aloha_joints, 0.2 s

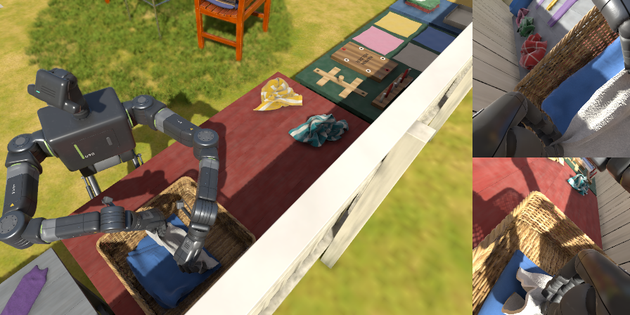R joints 100 16 -80 82 105 -66 -39, 508 76 900, 10 2 -99, -19 98 0, 0, tips 12 37 124, 20 53 126, 1 51 127, -12 47 122, -28 49 109. L joints 102 27 -82 58 105 -66 -46, 680 130 898, 14 7 -99, -33 94 2, 2, tips 15 -35 124, 21 -52 126, 4 -53 126, -12 -47 121, -27 -49 109. Torso joints 174. Base. Camera 1068 65 1951, -53 32 -79, 50 87 2
[1.779, 0.473, -1.437, 1.009, 1.828, -1.149, -0.797, 0.02, 0.015, -0.035, 0.124, 0.021, -0.052, 0.126, 0.004, -0.053, 0.126, -0.012, -0.047, 0.121, -0.027, -0.049, 0.109, 1.740, 0.274, -1.394, 1.435, 1.839, -1.160, -0.679, 0.00, 0.012, 0.037, 0.124, 0.020, 0.053, 0.126, 0.001, 0.051, 0.127, -0.012, 0.047, 0.122, -0.028, 0.049, 0.109, 0.174, 0.000, 0.000, 0.000]

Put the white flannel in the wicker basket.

[1.767, 0.423, -1.442, 0.964, 1.817, -1.142, -0.795, 0.00, 0.020, -0.072, 0.106, 0.019, -0.028, 0.115, 0.005, -0.041, 0.120, -0.012, -0.047, 0.121, -0.027, -0.049, 0.109, 1.720, 0.309, -1.396, 1.444, 1.841, -1.159, -0.712, 0.00, 0.020, 0.075, 0.105, 0.020, 0.031, 0.116, 0.005, 0.039, 0.119, -0.012, 0.047, 0.122, -0.028, 0.049, 0.109, 0.175, 0.000, 0.000, 0.000]
